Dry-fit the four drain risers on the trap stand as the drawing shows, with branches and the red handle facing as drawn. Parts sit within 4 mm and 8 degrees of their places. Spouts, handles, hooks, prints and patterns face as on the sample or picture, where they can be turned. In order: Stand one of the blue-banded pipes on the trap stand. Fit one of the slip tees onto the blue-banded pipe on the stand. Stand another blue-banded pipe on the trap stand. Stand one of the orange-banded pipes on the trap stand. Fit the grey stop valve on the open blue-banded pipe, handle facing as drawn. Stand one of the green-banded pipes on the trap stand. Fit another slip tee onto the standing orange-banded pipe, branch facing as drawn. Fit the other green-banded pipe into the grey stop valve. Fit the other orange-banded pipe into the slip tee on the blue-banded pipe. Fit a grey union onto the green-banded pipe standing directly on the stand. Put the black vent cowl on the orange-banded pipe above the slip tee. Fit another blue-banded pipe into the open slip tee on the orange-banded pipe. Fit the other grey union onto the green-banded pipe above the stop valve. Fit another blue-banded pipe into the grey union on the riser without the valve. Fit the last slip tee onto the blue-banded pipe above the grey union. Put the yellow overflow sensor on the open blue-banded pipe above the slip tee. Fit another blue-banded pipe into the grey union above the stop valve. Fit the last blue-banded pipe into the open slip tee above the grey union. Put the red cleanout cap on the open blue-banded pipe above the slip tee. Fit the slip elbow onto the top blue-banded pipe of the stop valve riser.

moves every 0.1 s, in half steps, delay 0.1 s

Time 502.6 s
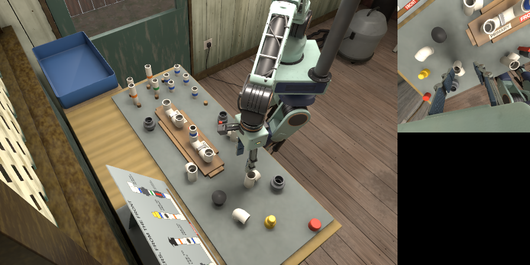C553 R537698370500600500467500594058e564584441

R526510477
R509504491
hold
hold
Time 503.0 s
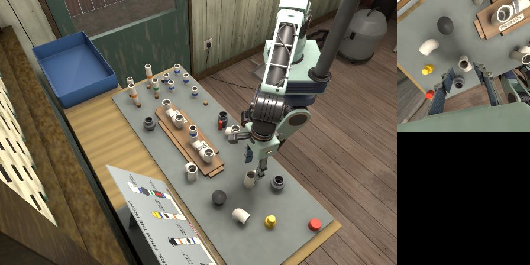C553 R540699367500600500467500594058e565586439

R499520502499500502500
R499540502
R499548502
R498540499500498500500
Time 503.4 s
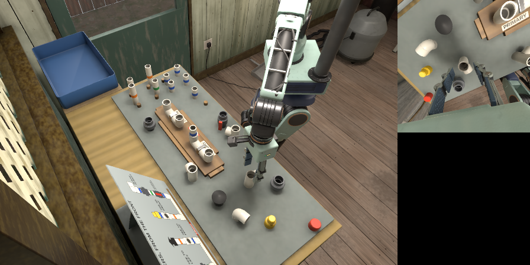C553 R540706367500600500467500594058e564588437

R500528500
R500518500
hold
R500504500
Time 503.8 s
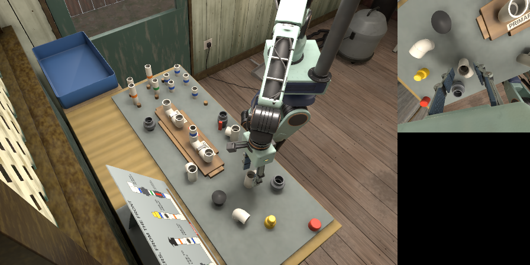C553 R540710367500600500466500594058e564590435

hold
R500500500500500500460
R500500500500500500460
R500500500500500500460
R500500500500500500460
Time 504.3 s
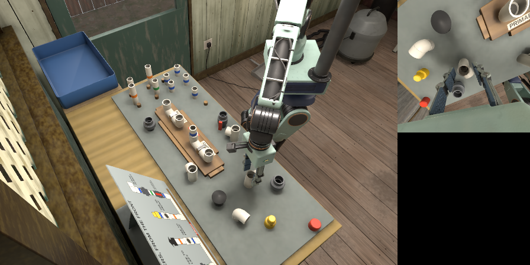C553 R540711367500600500466500594039e564590435

R500500500500500500461
hold
hold
hold
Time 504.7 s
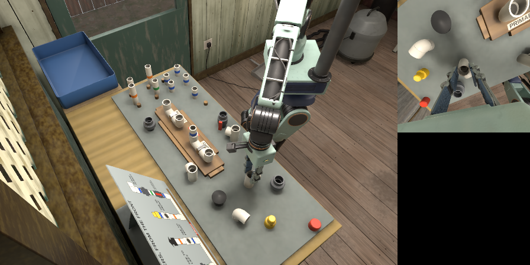C553 R540711367500600500466500594033e564590435

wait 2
R499472502
R494444505
R474432523
R452436542500502500500
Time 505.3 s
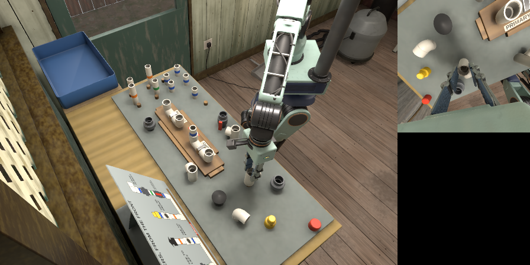C553 R539703368499600499466500594033e564586440

R436442555
R432448560
R432454560
R430456560
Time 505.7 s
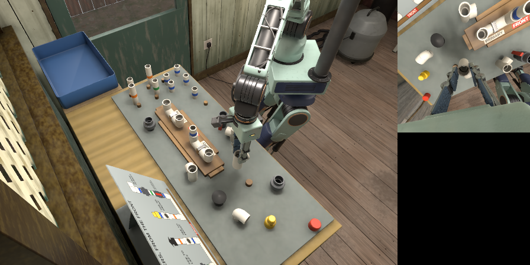C553 R525691380499600499467501594033e561579450

R429458562502502501500
R429460562
R429460562
R429462562
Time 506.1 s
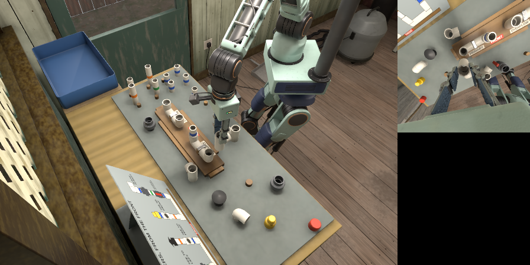C553 R510682394499600499468500595033e558575459

R429466562
R432472560500502500500
R443486548
R459500537
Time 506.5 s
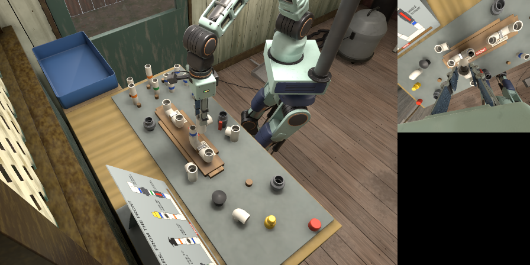C553 R495675407499600499469501595033e554574464

R477504518
hold
R500500500
hold
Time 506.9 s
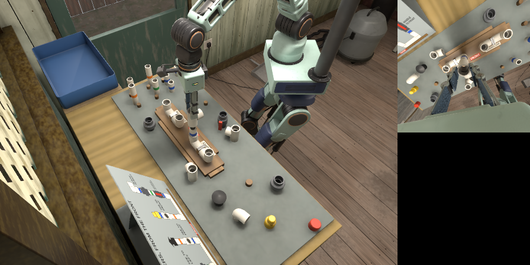C553 R491675411499600499469500595033e553575465

hold
hold
R501514498501500498500
R501526498
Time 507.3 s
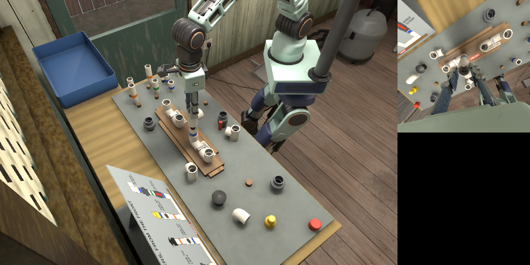C553 R491676411500600500469500595033e553575465

R500528497
R500518500
R500514500
R500514500
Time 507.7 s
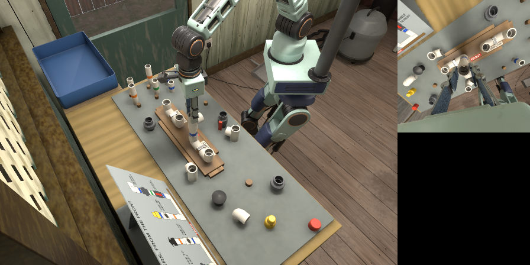C553 R491681410500600500469500595033e551576463

R502516501
R502520501
R502526501
R502528501501500498500
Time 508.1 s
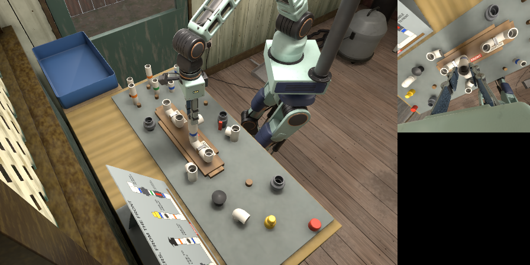C553 R491683410499600500469500595033e551577463

R502532501
R502536501
R502536501
R502534501
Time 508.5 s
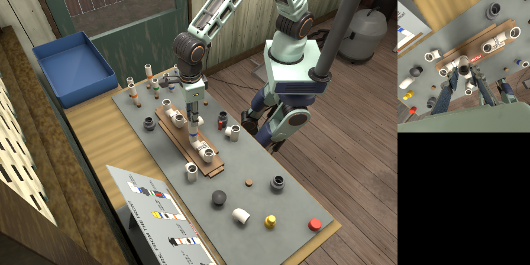C553 R491686410499600500469500595033e550578462

hold
hold
R502516501
R502504501501500498525
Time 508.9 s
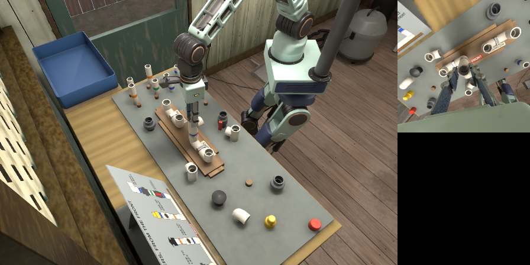C553 R491686410499600500469500595033e550577462

R502502501
R502502501501500498500
hold
hold
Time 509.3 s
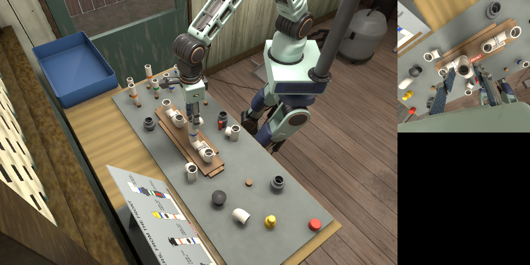C553 R492686411500600500469500595058e550578462

hold
R500494500
R499470502
R499448509500500500488
R497448542
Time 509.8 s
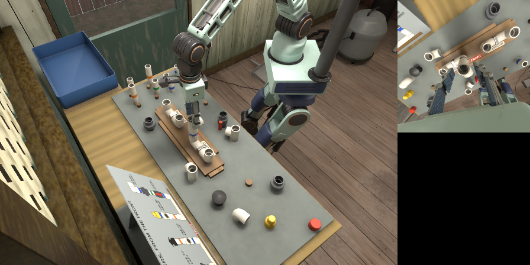C553 R491684411500600500469500595058e551577463

R494466577
R492490597
R490506603
R490518603
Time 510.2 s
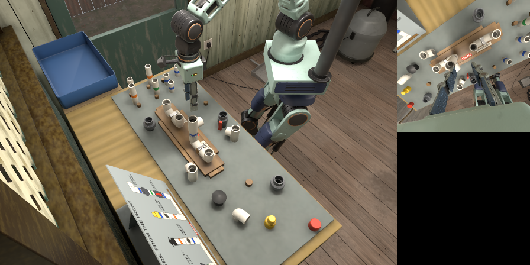C553 R490676427500600500469500595046e556570474

R489522601
R491526602
R492528600
R492530600
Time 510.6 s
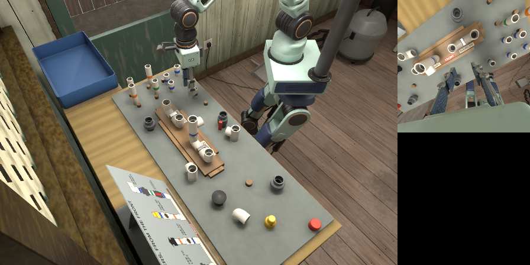C553 R488681447500600500469500595046e558568480

R491532599
R491532599
R492532597
R492534597
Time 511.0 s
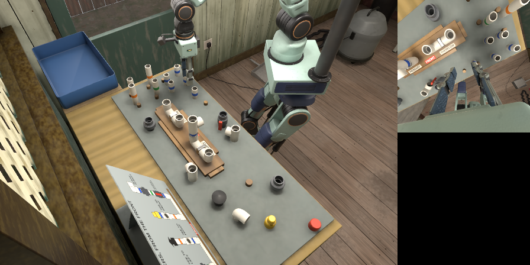C553 R487687468500600500469500595046e556568486

R490536596
R491538595
R491540592
R493540571e472514512
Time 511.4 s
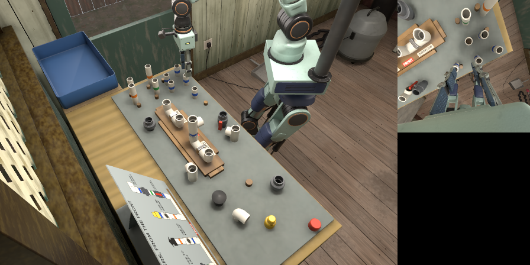C553 R485696492500600500469500595046e550570493

R497536549
R499520522
R499506509
R500500500
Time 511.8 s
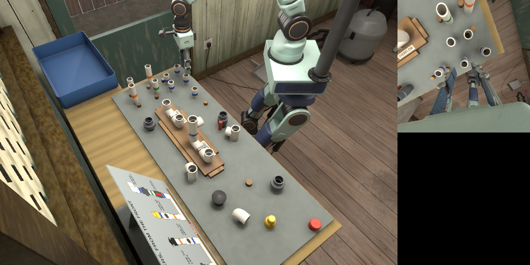C553 R484702501500600500469500595046e547572494

hold
hold
hold
R500522500
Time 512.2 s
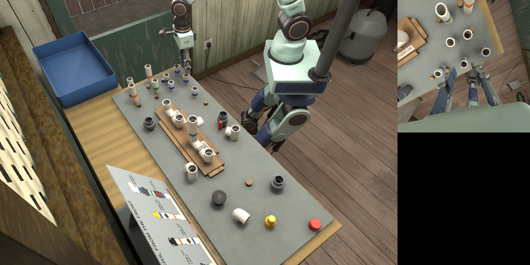C553 R484702501500600501469500595046e547572494

R500544500
R499550502
R497542500499500502500
R500530500
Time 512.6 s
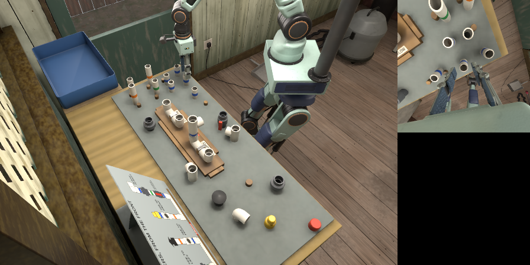C553 R484712501500600500469500595046e541576494

R500520500
R500510500
hold
hold
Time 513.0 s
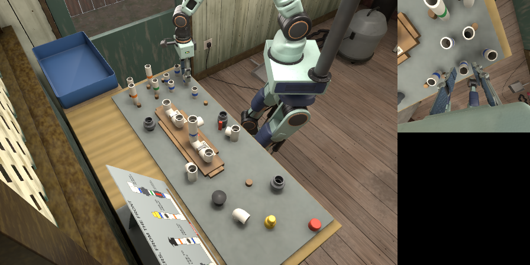C553 R484714501500600500469500595046e539577494

R500500500500500500460
R500500500500500500460
R500500500500500500460
R500500500500500500462
hold
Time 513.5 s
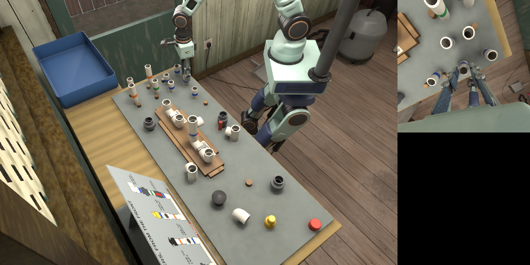C553 R484714501500600500469500595026e539577494

hold
hold
hold
R500474500
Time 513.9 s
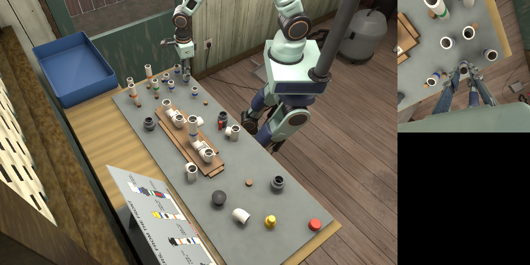C553 R484714501500600500469500595025e539577494

R497448493
R489436470
R478440445
R469448426
